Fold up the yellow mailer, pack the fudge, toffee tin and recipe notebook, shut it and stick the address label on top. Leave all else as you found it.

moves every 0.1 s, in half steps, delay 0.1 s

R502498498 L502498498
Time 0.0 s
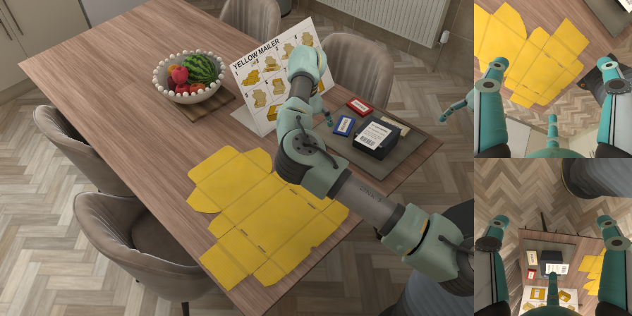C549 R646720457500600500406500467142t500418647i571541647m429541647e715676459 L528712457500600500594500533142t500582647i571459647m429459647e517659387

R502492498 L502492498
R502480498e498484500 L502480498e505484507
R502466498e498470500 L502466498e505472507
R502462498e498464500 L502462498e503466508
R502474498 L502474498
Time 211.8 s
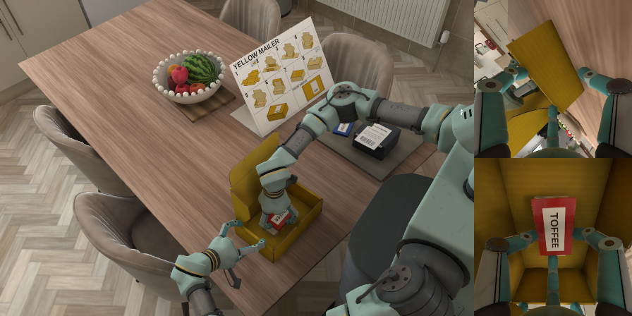C549 R504772423500600501529501404053t500465646i536521646m476514644e557693464 L482767403559551563465586463089t500552646i545474646m455474647e481724306

Rt500499500i501500500m499500500
Rt500498500i502501500m498501500 Lm502519498
Rt500497500i503501500m497502500
Rt500496500i503502500m496502500
Rt500487500i510506500m485509501
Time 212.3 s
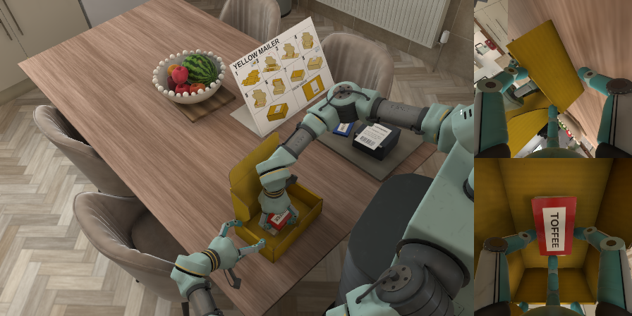C549 R504772423500600500529500404059t500462646i539523646m474515645e557693464 L482767403559551563465586463089t500552646i545474646m455474646e481724306

Rt500482500i514508500m479512501
Ri510506500m481511501
Rt500492500i503502500
Ri499499500 Lm502520499
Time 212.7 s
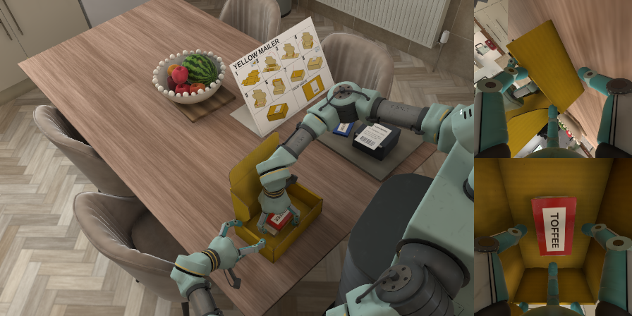C549 R504772423500600500529500404095t500445646i551530646m454526646e557693464 L482767403559551562465586463089t500552646i545474646m455474646e481724306

hold
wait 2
R500490500m499501501
R500452500
R503408504
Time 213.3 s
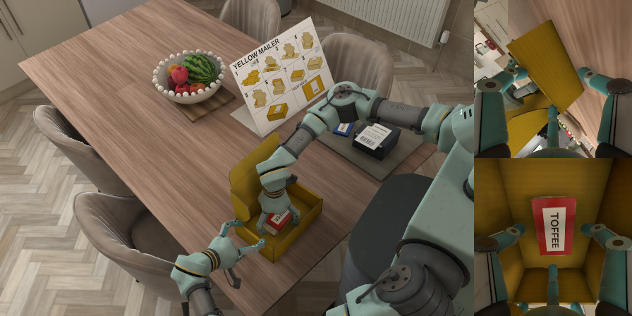C549 R504772423500600500529500404097t500444646i550529646m451528646e557693464 L482767403559551563465586463089t500552646i545474646m455474646e481724306

R520382523500498500500
R546386545500496500500
R575422577500494498500 Lm502520499
R595460600500492498500
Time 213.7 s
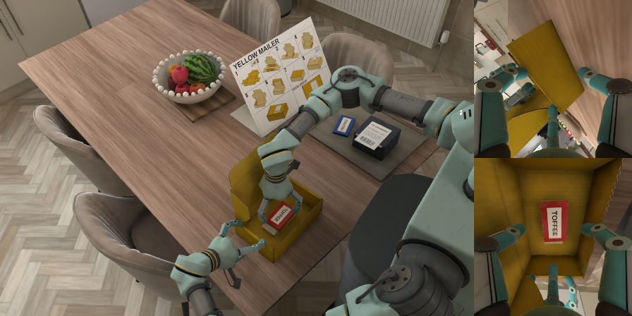C549 R507755426499600500530500405098t500444646i549529646m451529647e560681470 L482767403559551563465586463089t500552646i545474646m455474646e481724306

R607486613500490498500
R611496616500490498500
R610496618500490498500 Li495526497
R608498621500490498500
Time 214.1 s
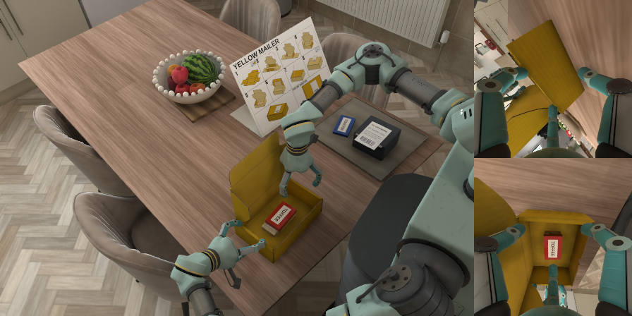C549 R524750445500600500535500406098t500444646i550528646m451529647e579676485 L482767403559551563465586463089t500552646i545474646m455474646e481724306

R600498624500490500500
R597500626500490500500
R590500632500490500500 Li495526497
R584500637500490498500 Li495526498
